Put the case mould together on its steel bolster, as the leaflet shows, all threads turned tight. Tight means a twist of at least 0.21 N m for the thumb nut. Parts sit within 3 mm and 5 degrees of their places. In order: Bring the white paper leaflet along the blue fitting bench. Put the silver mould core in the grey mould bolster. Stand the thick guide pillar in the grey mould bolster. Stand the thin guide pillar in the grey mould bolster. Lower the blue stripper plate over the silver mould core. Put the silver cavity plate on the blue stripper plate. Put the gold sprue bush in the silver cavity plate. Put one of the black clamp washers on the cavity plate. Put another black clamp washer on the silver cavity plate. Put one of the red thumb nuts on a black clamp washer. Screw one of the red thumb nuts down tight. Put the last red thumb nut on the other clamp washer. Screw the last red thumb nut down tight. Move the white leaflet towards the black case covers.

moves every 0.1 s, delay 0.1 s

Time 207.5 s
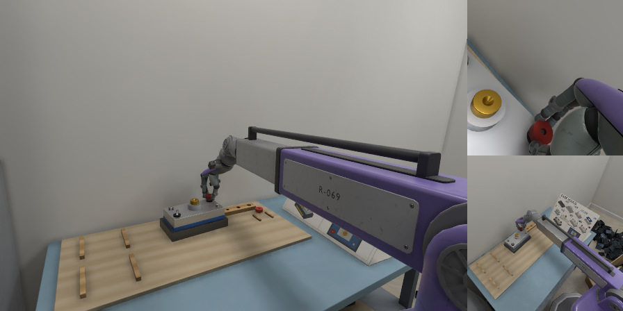C514 R482592479500600499438501578023t514528622i525565623m506568622r492529571l484530561e512540437

R501499499501557499500r500499496l501501498
R501499500501557499500
R502499500501558499500i497486497r500500496l500501499
R502499500500558498500
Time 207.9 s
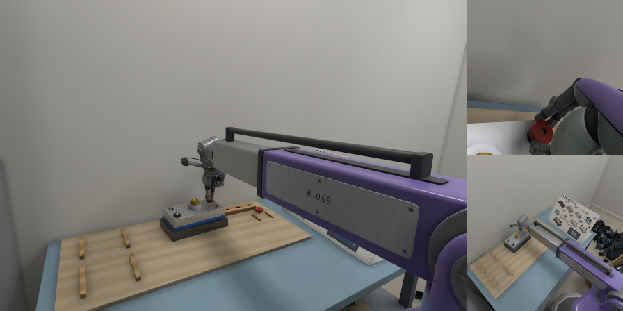C514 R482592479499600499515501599023t514529622i525565623m506568623r492528567l484531558e495540430

R502499499500545498500
R501498499500523498500
Ri498488497r500501497
Rt503515495i498491498m501494498l501500500
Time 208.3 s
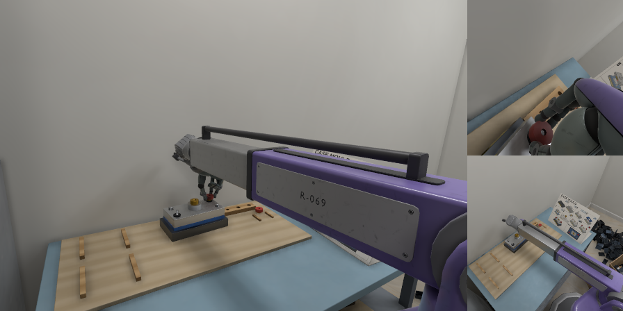C514 R482592480500600501569500572023t514528622i524564623m506567623r492528565l483531557e480540435

Rt503517494i498490497m501493497
Rt502514496i498492498m500494498r500500499
R501499499500499500500t500505499i500497499m499498499r499500500l500500501
R501499499500497501500t500499500i500499500m499500500r500500501
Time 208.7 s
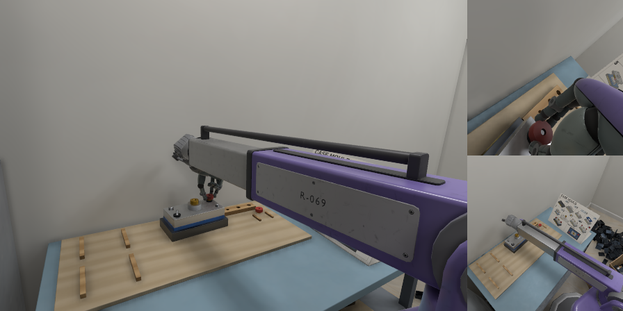C514 R482592480500600500570499572023t514528622i524565623m507567623r492529564l483531556e479541436

R502498499500495501500i500499500
R502499499500492500500t500499500i499500500m500501500
R501499499500484500500t499499500r500500499
R501499499500474500500t499497500i500502500m500503500
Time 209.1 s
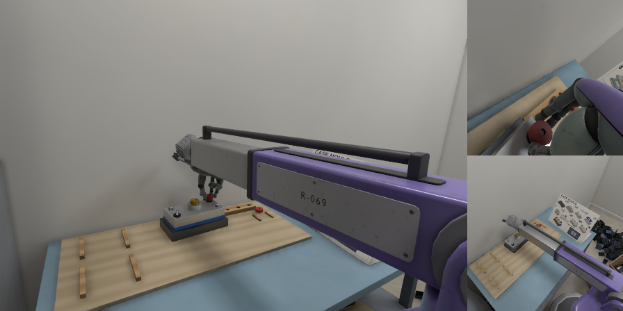C514 R482592479500600500564500577027t515526622i524566623m506568623r493529565l483531557e481540434

R502499499500462500500t500494500i500507500m500506500r499500503l500500503
R502499499500452500500t500496500i500509499m500504500r499499505l500500504
R501498499500446501500t501498500i500505500r499501509l500500509
R502498499500445501500t501501500l500500505
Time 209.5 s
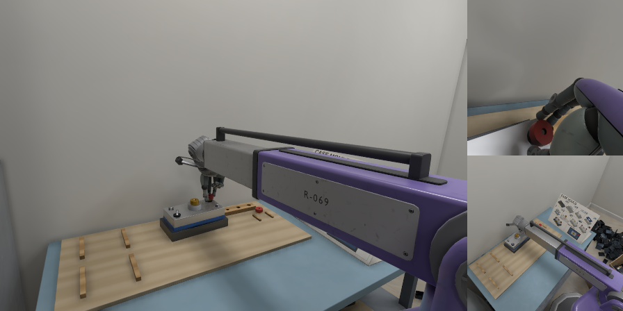C514 R482593479501600499519500598037t514521622i524572623m506573623r492529568l483531559e493540430

R503498500500446501500i500499500r500502505l500501508
R502498500500446502500r500501503
R502498500500445502500m501500500r500501503l500501505
R502498500500445502500
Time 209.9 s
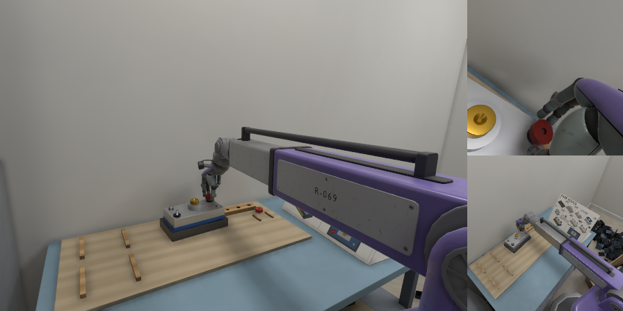C514 R482592479502600499444502583037t515522622i524573623m506574623r492530576l483531567e510540436

R502498500500445502500
R501498500500446502500
R501499500499445501500l500501501
R501499500499449501500
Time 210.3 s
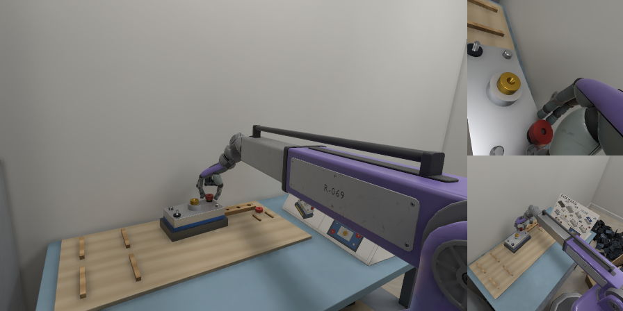C514 R482592479501600501402501518036t515522622i524573623m507574623r491531578l482532569e518540453

R501498500499467501500
R501498500499486500500
Rl500500501
R501498499499500500500
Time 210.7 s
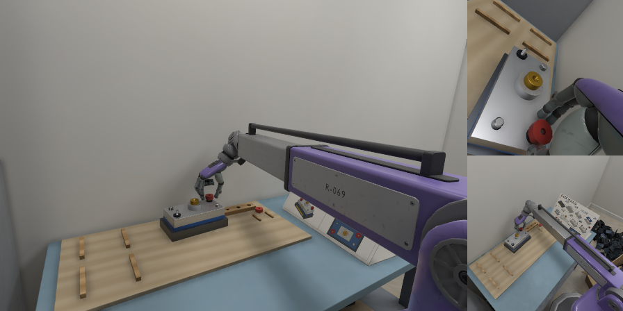C514 R482592479500600501405500470036t515522622i524573623m507574623r491531578l482532570e515540467

hold
R501499500500501500500t500504500i500497500m500497500
R501499500500502500500t500505500i500495500m500495500
R501499499500503500500t500505500
